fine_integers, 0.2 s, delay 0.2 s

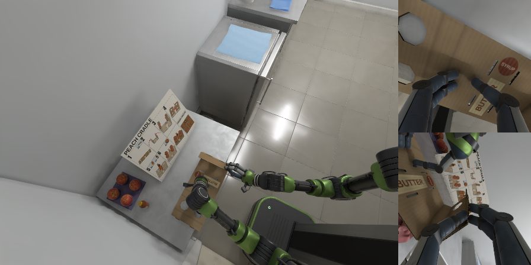R 573 -79 98, 100 1 1, 0 -20 98, 0, tips 0 -2 142, 12 14 146, -12 11 145. L 650 69 20, 0 0 -100, 35 -94 0, 23, tips 0 21 146, 12 -19 147, -12 -20 147. Base. Camera 551 192 1036, 24 -37 -90, -88 -47 -4
57344,-7913,9833,13508,11073,13696,0,0,-169,14185,1151,1358,14576,-1152,1105,14467,65013,6870,1972,30891,5514,33,2266,0,2055,14554,1152,-1882,14656,-1151,-1960,14664,0,0,0

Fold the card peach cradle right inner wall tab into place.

57380,-4988,8070,8825,13841,8909,0,0,1781,12946,1151,-933,13478,-1152,-202,13864,64978,6900,1200,30932,5556,11,2405,0,2321,14717,1152,-1982,14656,-1151,-1831,14680,0,-2,4
